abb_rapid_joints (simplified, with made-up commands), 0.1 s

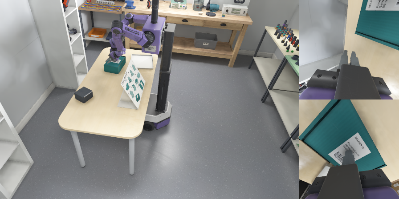R joints 90 7 63 85 -67 -74 38, 451 33 98, 0 0 -100, 87 -49 0, 0. L joints 128 25 15 136 -4 63 -143, 468 204 173, 73 -2 -68, -68 3 -73, 12. Torso joints 797. Base. Camera -244 1954 1315, 11 -74 -66, -98 -19 6
T_ROB_R: MoveAbsJ [89.6,6.9,63.2,85.5,-67.4,-74.4,38.2], v10, fine, tool0;
T_ROB_R: g_MoveTo 0.0;
T_ROB_L: MoveAbsJ [128.1,24.8,15.5,135.5,-3.7,63.1,-143.3], v10, fine, tool0;
T_ROB_L: g_MoveTo 12.4;
Set_torso [797.0];
Set_base [0.0,0.0,0.0];

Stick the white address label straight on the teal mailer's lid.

T_ROB_R: MoveAbsJ [91.6,7.8,62.2,92.5,-68.9,-73.3,43.7], v300, fine, tool0;
T_ROB_L: MoveAbsJ [134.4,27.9,12.3,135.7,0.6,54.2,-144.6], v300, fine, tool0;
Set_torso [795.8];
